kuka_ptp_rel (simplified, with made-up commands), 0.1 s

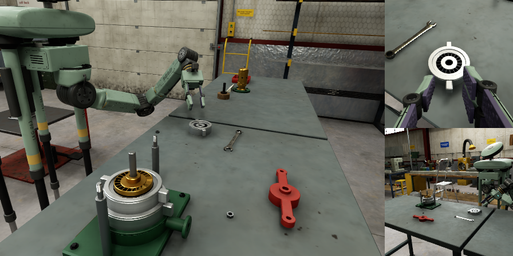R joints -73 66 44 108 74 96 27, 687 110 85, 38 -68 -63, -87 -49 0, 36. Torso joints 582. Base. Camera 925 -781 359, -25 89 -38, 96 29 4

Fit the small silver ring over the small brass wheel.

PTP_REL {A1 -0.04, A2 -0.03, A3 -0.01, A4 -0.04, A5 -0.01, A6 0.04, A7 0.07}
